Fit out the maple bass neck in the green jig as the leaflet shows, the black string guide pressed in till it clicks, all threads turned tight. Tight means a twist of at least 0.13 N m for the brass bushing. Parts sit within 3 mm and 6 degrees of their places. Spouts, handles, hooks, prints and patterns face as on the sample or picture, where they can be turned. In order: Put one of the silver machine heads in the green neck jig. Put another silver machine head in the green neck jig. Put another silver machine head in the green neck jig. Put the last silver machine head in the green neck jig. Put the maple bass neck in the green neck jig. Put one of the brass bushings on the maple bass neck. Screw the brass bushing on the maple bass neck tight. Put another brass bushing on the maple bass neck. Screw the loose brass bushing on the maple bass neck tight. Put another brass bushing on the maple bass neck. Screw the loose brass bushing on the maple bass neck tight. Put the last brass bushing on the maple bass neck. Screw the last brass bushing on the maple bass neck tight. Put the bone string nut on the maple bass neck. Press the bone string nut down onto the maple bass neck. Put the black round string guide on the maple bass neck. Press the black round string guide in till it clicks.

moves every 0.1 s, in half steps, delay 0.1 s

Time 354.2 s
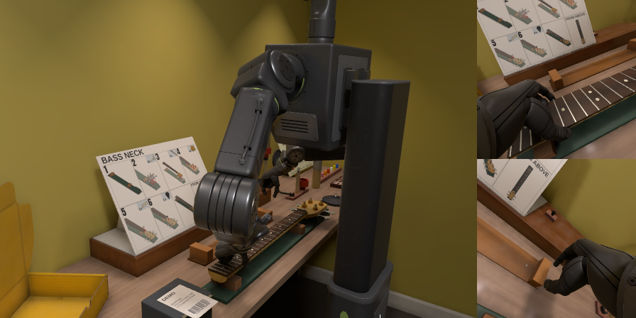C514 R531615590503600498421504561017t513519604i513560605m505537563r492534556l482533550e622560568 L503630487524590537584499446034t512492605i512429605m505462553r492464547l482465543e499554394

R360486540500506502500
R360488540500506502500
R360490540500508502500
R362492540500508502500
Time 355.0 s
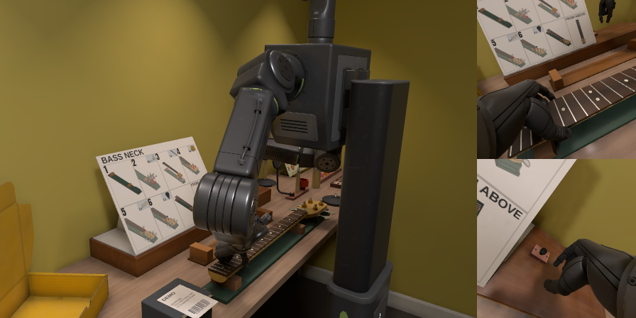C514 R491613602503600498426504567017t513519604i513560605m505537563r492534556l482533550e579574573 L502630487524590537584499446034t512492605i513429605m505462553r492464547l482465543e499554394

R456498513
hold
hold
hold
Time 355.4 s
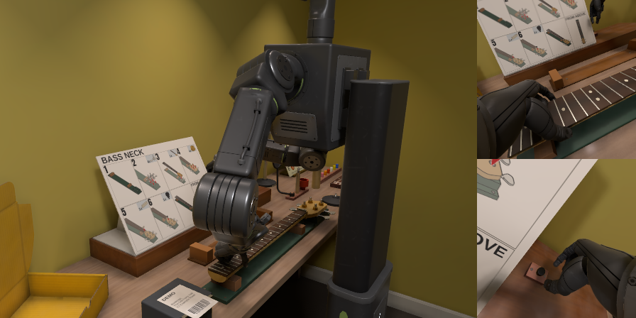C514 R479613605503600498427503569017t513519604i513560605m505537563r492534556l482533550e569573574 L502630487524590537584499446034t512492605i513429605m505462553r492464547l482465543e499554394

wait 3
R504500499
R506500499
hold
hold
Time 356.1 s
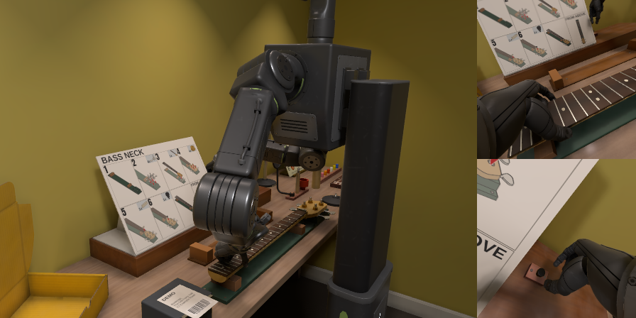C514 R479613605502600498427503569017t513519604i513560605m505537563r492534556l482533550e569573574 L502630487524590537584499446034t512492605i513429605m505462553r492464547l482465543e499554394

hold
hold
R496514499500500502500
R489528499501500504500
R487538497503500503500
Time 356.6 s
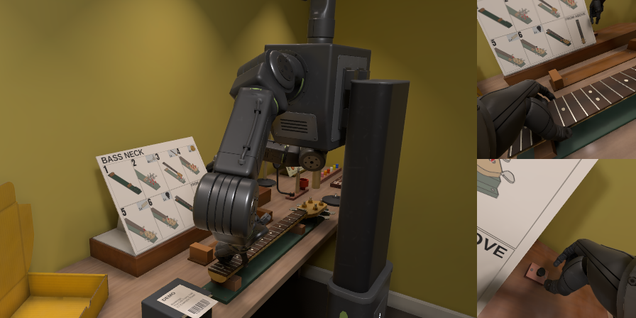C514 R479614605502600498427503569017t513519604i513560605m505537563r492534556l482533550e569573573 L502630487524590537584499446034t512492605i513429605m505462553r492464547l482465543e499554394

R489540497503500503500
R493540498
R498536499
R502526500
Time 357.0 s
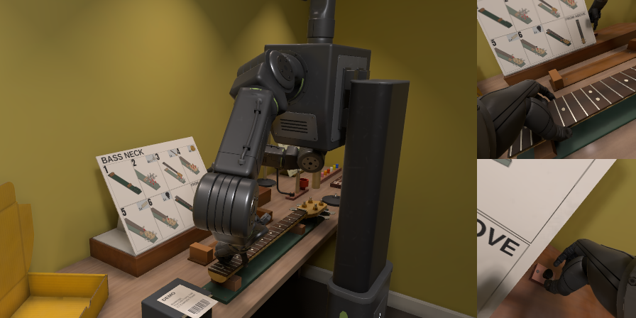C514 R477620605501600500427501569017t513519604i513560605m505537563r492534556l482533550e567574572 L502630487524590537584499446034t512492605i513429605m505462553r492464547l482465543e499554394

hold
hold
R502500500
hold
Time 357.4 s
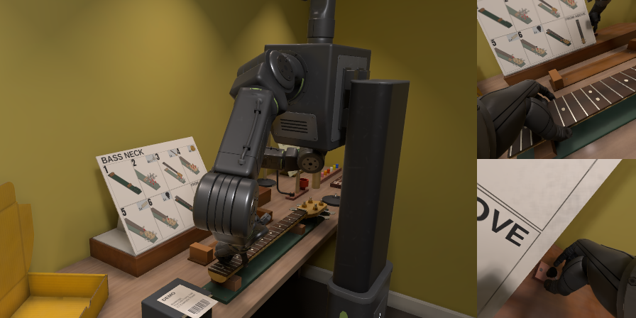C514 R477622605500600500427500569017t513519604i513560605m505537563r492534556l482533550e567574571 L502630487524590537584499446034t512492605i513429605m505462553r492464547l482465543e499554394

hold
hold
Lt502485499i500514499
hold
R500498500
hold
hold
R502498500
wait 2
Rt500504500i500496500
hold
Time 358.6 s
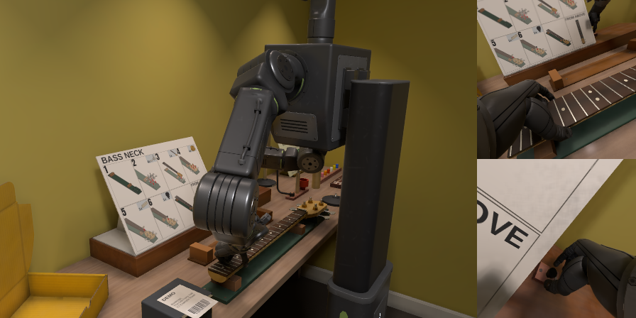C514 R477622605500600500427500569017t513519604i513560605m505537563r492534556l482533550e567574571 L502630487524590537584499446034t512492605i512429605m505462553r492464547l482465543e499554394

Rt500504500i500496500
Rt500504500i500496500
Rt500504500i500496500
Rt500504500i500496500
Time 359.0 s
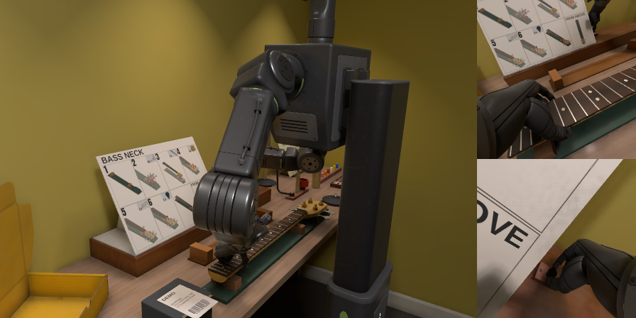C514 R477622605500600500427500569010t513523605i513556605m505537563r492534556l482533550e567574571 L502630487524590537584499446034t512492605i512429605m505462553r492464547l482465543e499554394

Rt499504500i500496500
Rt500502499i500498499
Rt500507498i501494498m500500499r500500499l501500499
Rt501512496i502489496m500500497r500500497l501500498
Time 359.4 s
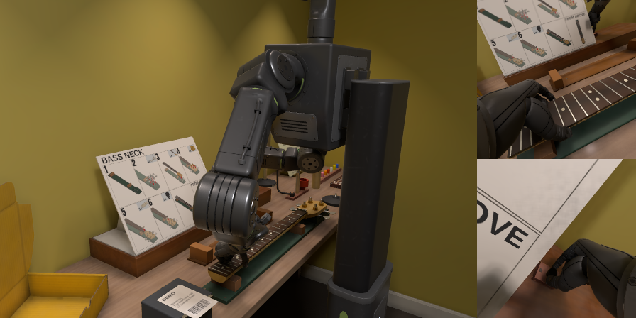C514 R477622605500600500427500569006t513526605i513553605m505537563r492534556l482533550e567574571 L502630487524590537584499446034t512492605i512429605m505462553r492464547l482465543e499554394

Rt501513496i502488496
Ri502488496m500500497l501500498
Rm500500497r500500498l501500498
Rr500500498
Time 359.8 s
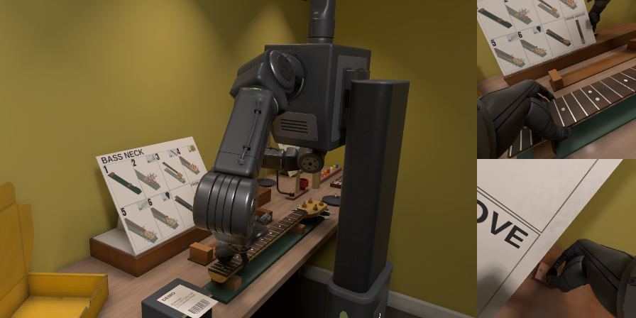C514 R477622605500600500427500569005t513527604i513552605m505537559r492534553l483533548e567574571 L502630487524590537584499446034t512492605i512429605m505462553r492464547l482465543e499554394

Rm500500497r500500498l500500498
hold
Rt502512496m500500498r499500498l500500498
R502494500m500500498r499500498
R502488500
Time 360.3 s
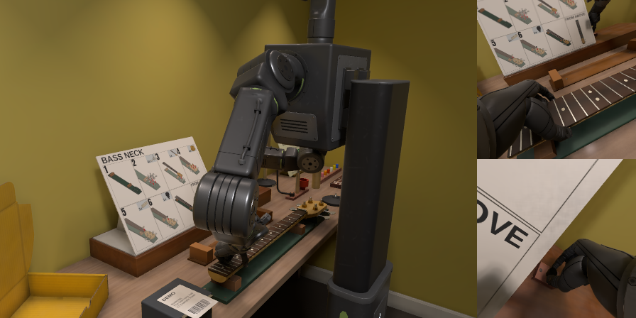C514 R477622605500600500427500569005t513527604i514552605m506537556r492533550l483533545e567574571 L502630487524590537584499446034t512492605i512429605m505462553r492464547l482465543e499554394

R502480500500500502500m500500498r500501498l500501499
R502474500 Lt501486499i502515499
R508466498
R515456496
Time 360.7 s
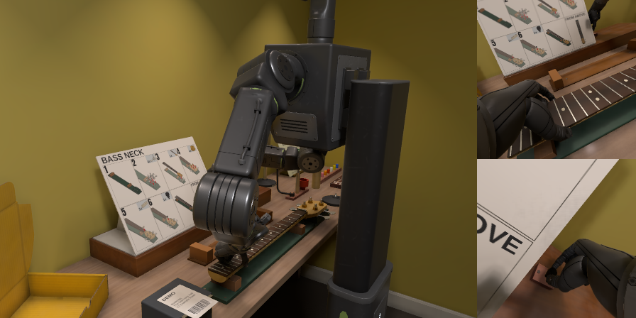C514 R477620605500600500427500569005t513528604i514552605m506537554r492534548l482534544e567574571 L502630487524590537584499446034t512492605i512429605m505462553r492464547l482465543e499554394

R537456492500498500500e541496514
R569464488500496500500
R601480484500494500500
R629494479500494500500
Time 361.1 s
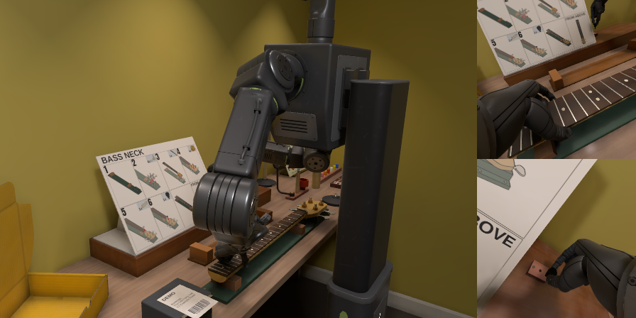C514 R482614604500600500427500568005t513528604i514552605m506537553r492534548l482534544e572574573 L502630487524590537584499446034t512492605i513429605m505462553r492464547l482465543e499554394

R644502475500492500500
R652506473500492500500
R654508473500492500500
R654510473498492499500
